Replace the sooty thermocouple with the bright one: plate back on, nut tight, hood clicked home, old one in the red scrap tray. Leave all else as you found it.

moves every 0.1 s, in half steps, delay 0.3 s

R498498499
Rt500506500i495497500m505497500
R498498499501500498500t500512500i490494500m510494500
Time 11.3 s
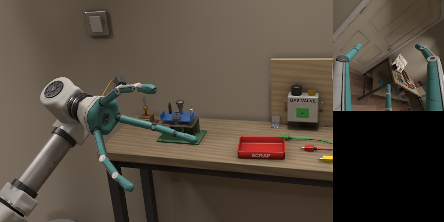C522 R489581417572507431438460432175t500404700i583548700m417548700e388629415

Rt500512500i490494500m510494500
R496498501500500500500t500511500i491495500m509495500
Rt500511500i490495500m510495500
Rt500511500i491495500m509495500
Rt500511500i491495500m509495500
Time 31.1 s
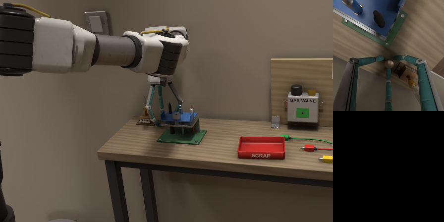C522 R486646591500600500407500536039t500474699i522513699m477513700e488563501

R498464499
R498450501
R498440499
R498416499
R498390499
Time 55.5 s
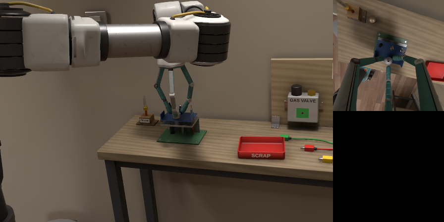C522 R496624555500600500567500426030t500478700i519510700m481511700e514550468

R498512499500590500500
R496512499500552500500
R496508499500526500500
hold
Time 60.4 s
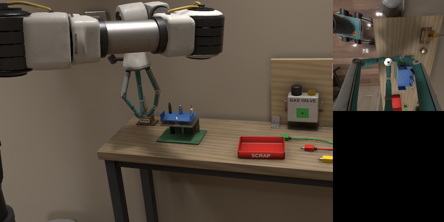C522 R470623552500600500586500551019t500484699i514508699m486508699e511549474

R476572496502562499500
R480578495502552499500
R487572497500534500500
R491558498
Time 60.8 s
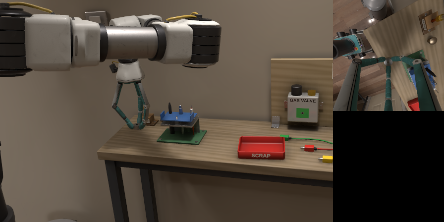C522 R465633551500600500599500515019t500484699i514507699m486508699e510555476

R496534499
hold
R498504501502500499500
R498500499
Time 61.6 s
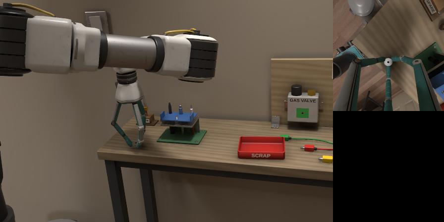C522 R463645551500600500600500495019t500484699i514507699m486508699e508561475

Ri501500500m499500500
R498498501500500500500t500499500i501501500m499501500
Rt500498500i501501499m499501499
Rt500498500i502501500m498501500
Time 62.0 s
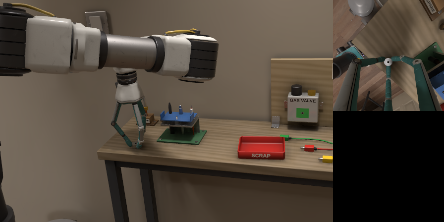C522 R463646551500600500600500495023t500482699i516508700m485509700e508561475

Rt500495500i505503500m495502500
Rt500497500i504503500m496502500
Rt500498500m497502500
hold
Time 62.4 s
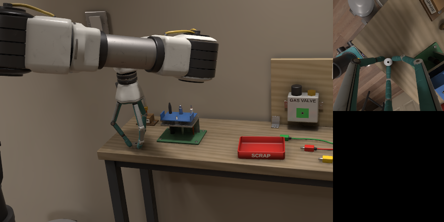C522 R463646551500600500600500495029t500479699i518510700m482510700e508561475

R496484499t500494500i505503500m495503500
R496462499t500489500i509505500m491506500
R498428499t500485500i513508500m487508500
R498394499t500484500i514508500m485508500
R506378500505512503500t500483500i515509500m485508500
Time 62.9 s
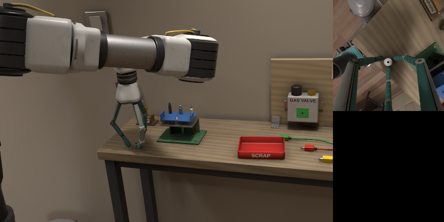C522 R463645551500600500600500495041t500473699i523513700m477513700e508560475

R518380499513532509500t500483500i515509500m485509500
R533402499521552515500t500483500i515509500m485509500
R545426498528564517500t500484500i515509500m485509500
R547450498531570521500t500486500i513507500m487507500
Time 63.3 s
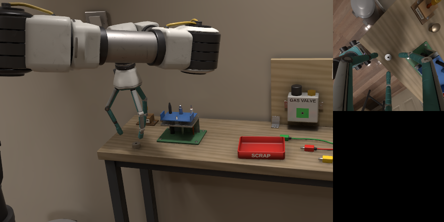C522 R463630551500600502600501493083t500451699i541524700m459524700e511553474

R548468499531570521500
R546476500531572521500
R546482500531572521500
R543482499532572520500
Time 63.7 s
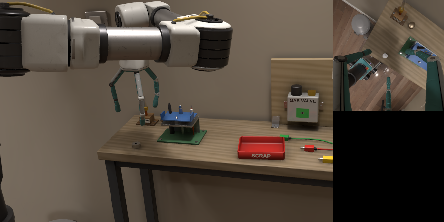C522 R470618552493598517591513461125t500431699i560534700m440534700e516552459

R543484499532572520500e512500406
R541484499532572520500
R542484501532572520500
R540484502532572520500
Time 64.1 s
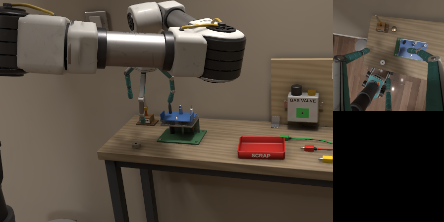C522 R477615554493593537567532433129t500429699i561535700m439535700e519553445

R540484502531572521500
R540484502531570521500
R540488503531572521500
R540496510532570520500
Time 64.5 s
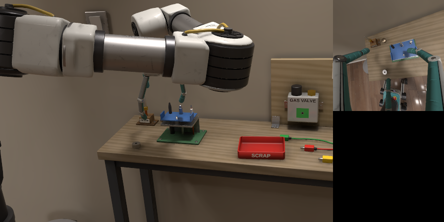C522 R485612555501584554533550420129t500429699i561535700m439535700e519553434

R540510516532570518500
R536526525527558515500
R529542529517540510500
R521550532510522506500
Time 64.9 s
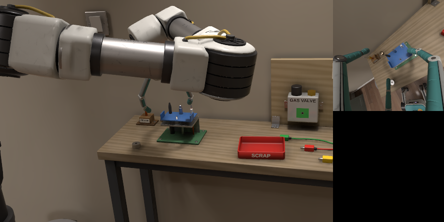C522 R493611556515575564496565424129t500429699i561535700m439535700e519556429

R514552527
R506542521
R501526512
hold
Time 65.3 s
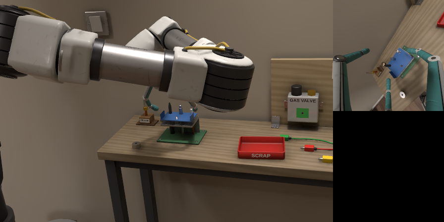C522 R499617561525570567476571434129t500429699i561535700m439535700e517562432

hold
hold
hold
Ri489494501m511494501
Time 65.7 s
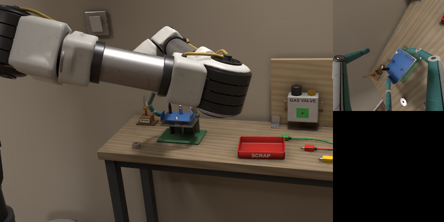C522 R500621563525570567476572434129t500429699i561535700m439535700e517564433

hold
Ri490495500m510494500
Ri491496500m509495500
Ri490496500m510496500
Rm510498500
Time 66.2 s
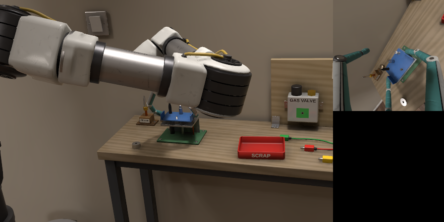C522 R500621563525570567476572434119t500429699i555531701m445531701e517564433

hold
hold
hold
R498482501e503486497
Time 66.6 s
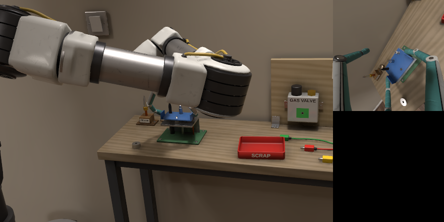C522 R499621563525570567476572434117t500429699i554529700m446529700e517564433

R498468501
R498454501
R496448501
R496436499
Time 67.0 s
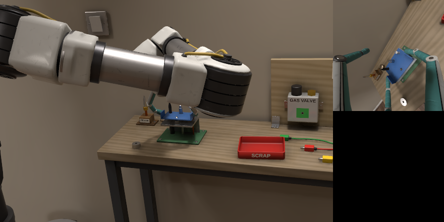C522 R500620563525570567476572435117t500429699i554529700m446530700e517563434

R488426503
R453438511500494500500
R412462520500488500500
R379486529502484499500e494514560
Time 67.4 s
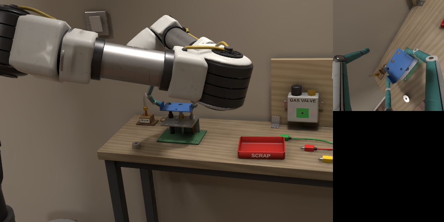C522 R500611564525570567476572435117t500429699i555529700m446529700e518560434

R366502533502482499500e490522569
R360510532504482499500e485528573
R363522531502482499500
R385548525502484499500
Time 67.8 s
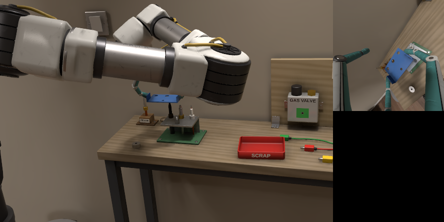C522 R484607568520569569480572433117t500429699i555529700m446529700e517561443

R410582520502488499500
R445612511
R472624504e476558490
R489620499e482550480
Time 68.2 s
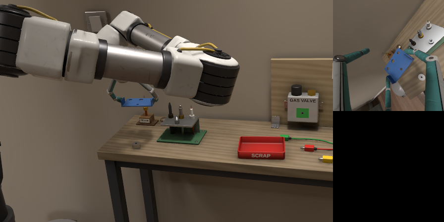C522 R465613572514569571487573433117t500429699i555529700m446529700e513568454

R495606497e485540481
R496582499
R498560499
R498534499
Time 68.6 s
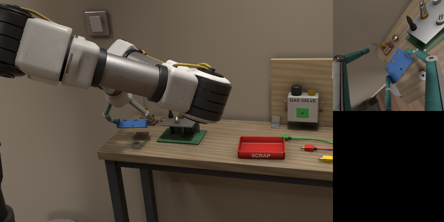C522 R462632573514568572487573433117t500429699i555529700m446529700e510577453

hold
hold
R496500499
hold
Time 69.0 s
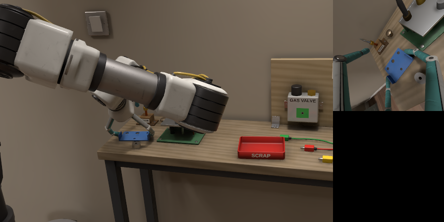C522 R462640573514568572488573433117t500429699i555529700m446529700e508580452

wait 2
Ri493499500m507499500
Ri498500500m502500500
Ri501500500m499500500
R498496501t500498500i501501500m499501500
R498486501t500497500i501501500m499501500
R498474501t500497500i502502500m498502500
R498458499t500495500i506504500m494504500
R498452499t500498500i507506500m493505500
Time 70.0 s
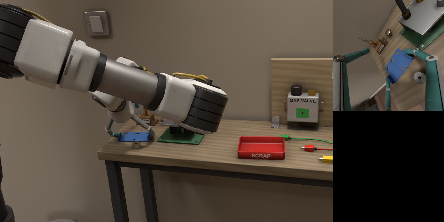C522 R462640573513568572488573433120t500428699i556529700m444530700e508580452

R498460499t500501500i505506499m494504499
Rm497503499
Rt500502500
Ri501501500
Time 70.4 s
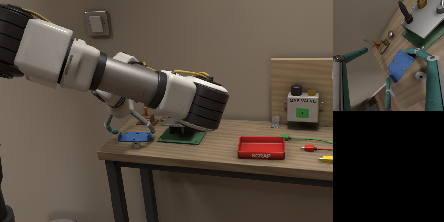C522 R462635573513568572487573433133t500424699i562534700m438535700e509578452

hold
hold
R496480499t500506500i495497500m505497500
R495462495t500511500i490494500m510494500
R495434491t500512500i490494500m511494500e516466500
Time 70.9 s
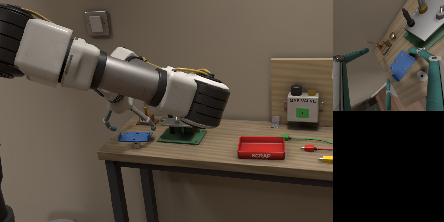C522 R462633573513568572488573433135t500426699i564537700m436537699e509578452

R499420488499504502500t500512500i490494500m511494500
R513418486496510507500t500512500i490494500m511494500
R527430486493520512500t500512500i490494500m511494500
R539450485492526517500t500512500i489494500m511494500
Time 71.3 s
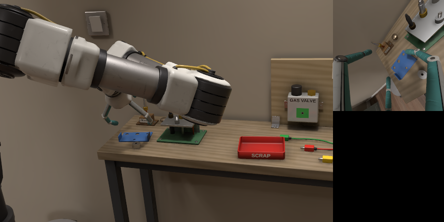C522 R461625572514568572487573433108t500440699i553530700m448530699e511574453

R544466488491528519500t500512500i489494500m511494500
R547482489491530519500t500512500i490494500m510494500
R547488491491530521500t500512500i490494500m510494500
R550492493491530521500t500512500i490494500m510494500
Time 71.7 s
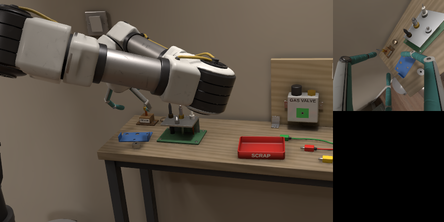C522 R467616569516572567474569433075t500457699i539522700m462522699e513570453

R549492491491530521500t500512500i489494500m510494500
R549492491491530519500t500512500i489494500m510494500
R549492491491530519500t500505500i491495500m504498500
R550492493491530519500t500504500i496497500m504498500
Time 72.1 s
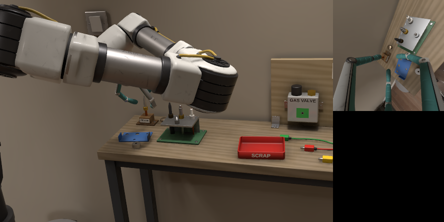C522 R475615568518577561455562435045t500473700i526515700m475514699e514569451

R550496493491530519500t500503499i497498499m504498499e506488492
R548506495491530519500t500511497i489494496m513493496
R546518500492526517500t500501500i499500500m501500500
R535530505494520514500t500505499i492496498m506496498
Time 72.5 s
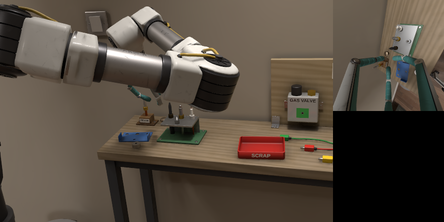C522 R484615566519582554439553441028t500481699i518510699m482511699e514567451

R523536508t500494502i505503502m495503502
R511540509t500496501
R505540509
R503538510
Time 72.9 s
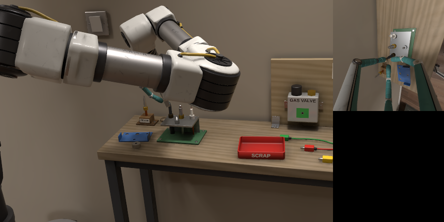C522 R490619566518586548428545447015t500485698i511507698m488507697e514568451

R503532510
R500522506
hold
hold
